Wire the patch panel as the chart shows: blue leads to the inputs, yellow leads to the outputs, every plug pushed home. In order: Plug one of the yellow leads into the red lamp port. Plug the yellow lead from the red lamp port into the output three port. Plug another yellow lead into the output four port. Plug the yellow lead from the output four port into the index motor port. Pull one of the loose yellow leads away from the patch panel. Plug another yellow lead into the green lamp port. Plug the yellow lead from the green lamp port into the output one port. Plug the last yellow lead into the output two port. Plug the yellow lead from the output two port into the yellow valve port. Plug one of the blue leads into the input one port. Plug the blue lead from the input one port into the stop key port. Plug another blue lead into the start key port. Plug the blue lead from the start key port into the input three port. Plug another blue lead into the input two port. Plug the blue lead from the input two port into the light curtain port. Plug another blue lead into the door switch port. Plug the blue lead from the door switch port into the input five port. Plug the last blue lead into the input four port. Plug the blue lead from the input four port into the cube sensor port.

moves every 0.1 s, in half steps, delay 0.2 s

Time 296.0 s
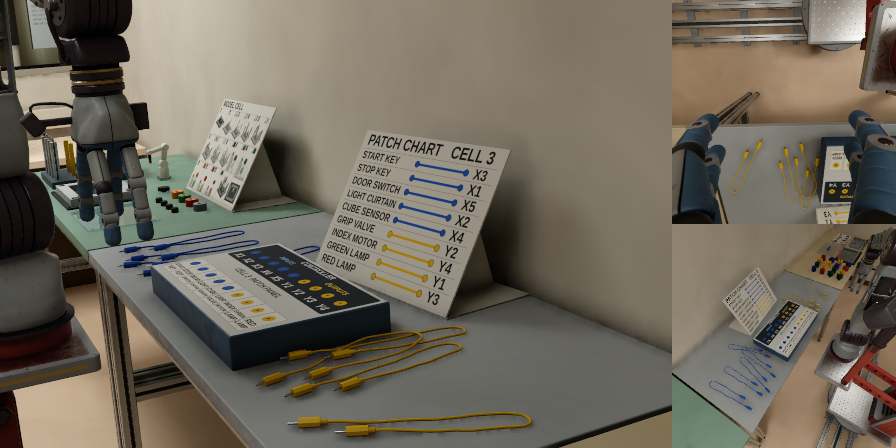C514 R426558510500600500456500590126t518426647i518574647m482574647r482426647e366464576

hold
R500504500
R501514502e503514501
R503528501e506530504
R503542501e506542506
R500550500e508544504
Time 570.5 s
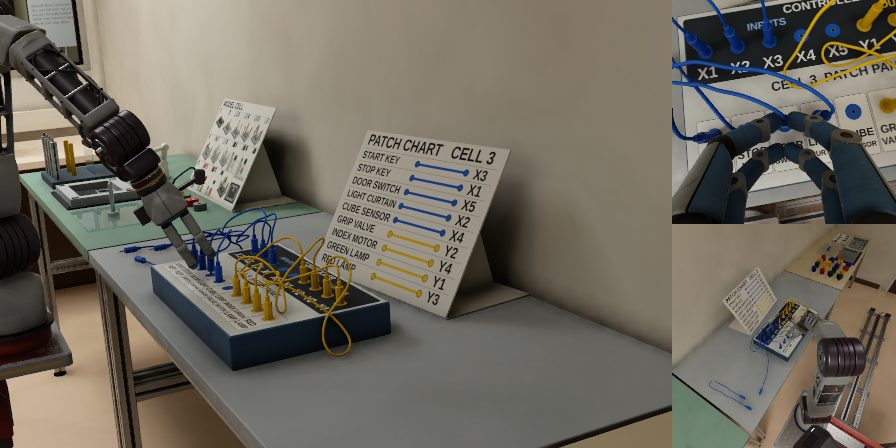C514 R428605639544589514529501404002t518492647i518510646m482505646r482494646e331500670

R497516499i500481491m500482491
R500520500
R500522500r500518491
R500524500
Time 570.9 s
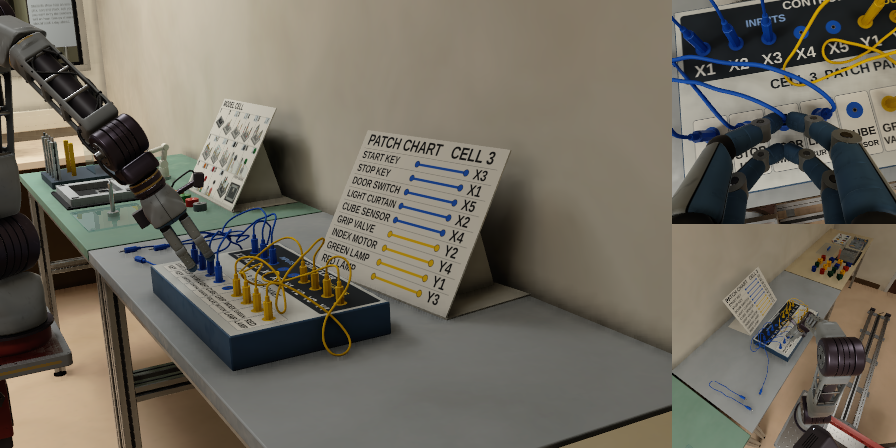C514 R427607638544589514529500404001t518492646i518509646m482505646r482494646e331500669

hold
hold
R501512502i500482492m500482491r500517491
R501508502t500508496i500488495m500489494r500511494
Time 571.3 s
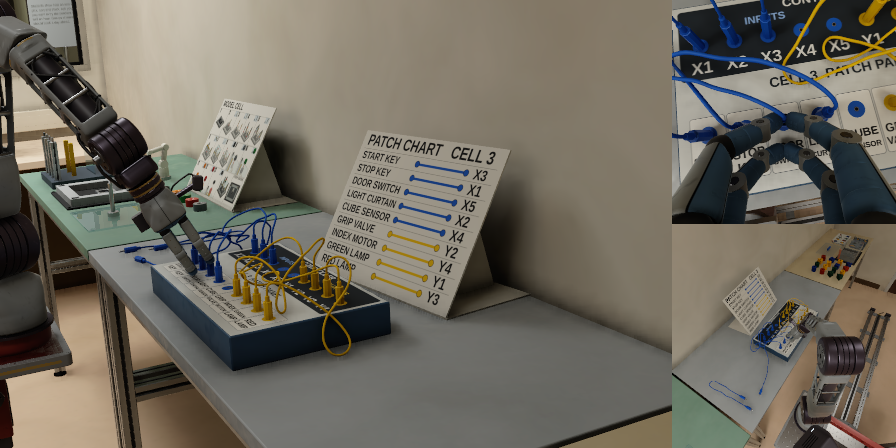C514 R427608638545588514530500404001t518492646i518509646m482505646r482494646e332500669

R501504502t500498499i500499499m500502498r500499498
R500500500t500492500i500507500m500511500r500490500
R502500499t500491501i500508501m500511501r500489501
R502496499t500493501i500508501
R500486500t500498501i500503501r500496501
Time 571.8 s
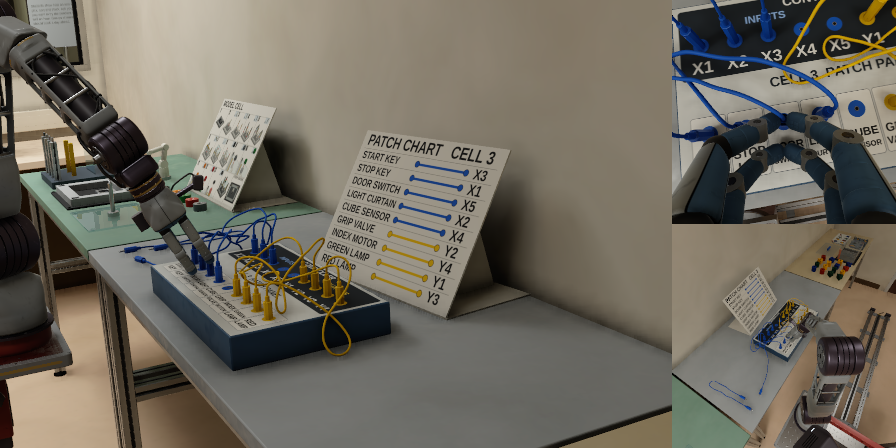C514 R427608638544589514529500404006t518489646i518511645m482508645r482492645e332500669

R496474499
R493456498499504504500
R491440499502508512500
R486426509505512522500
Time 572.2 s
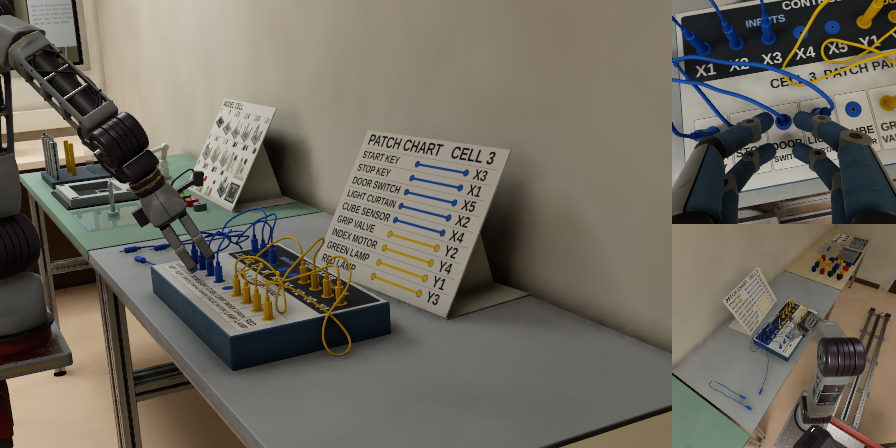C514 R427605638544589514529501404019t518483647i518517647m482516647r482483647e330500670

R476424523507518529500
R466434543508520531500
R461452561509520533500
R459470573509520533500
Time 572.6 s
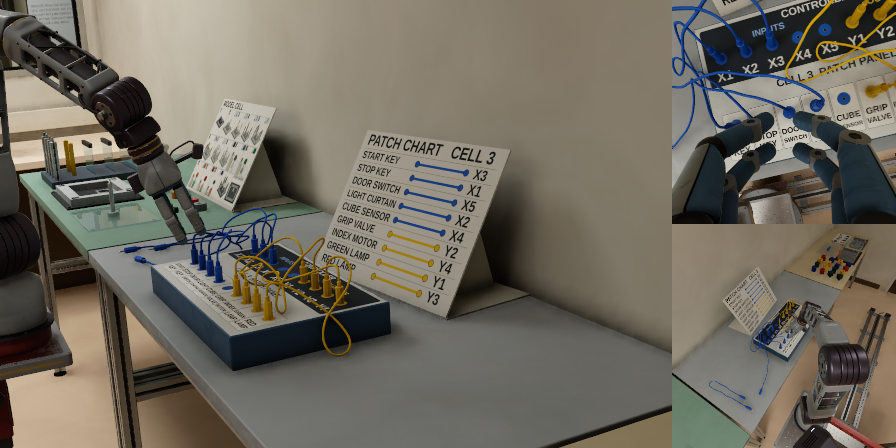C514 R422589641530594513519508402018t518483647i518517647m482517647r482483647e323499674

R458482577511520534500
R457492579511520534500
R459498581509520535500
R459502581509520533500
